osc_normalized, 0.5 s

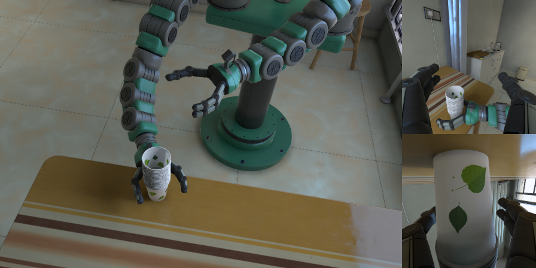R 983 -173 68, 80 59 -14, -59 80 0, 105, tips 0 -62 146, 12 61 147, -12 61 147. L 843 -164 317, 74 -68 -4, -68 -74 -1, 110, tips 0 64 146, 12 -62 147, -12 -62 147. Camera 1469 3 955, -62 -11 -77, -27 96 8

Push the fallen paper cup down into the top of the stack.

[-0.141, -0.105, 0.023, 0.000, 0.000, 0.000, -0.68, 0.000, 0.000, 0.000, 0.000, 0.000, 0.000, 0.000, 0.000, 0.000, 0.000, 0.000, 0.000, 0.000, 0.000, 0.000, -0.74, 0.000, 0.000, 0.000, 0.000, 0.000, 0.000, 0.000, 0.000, 0.000]
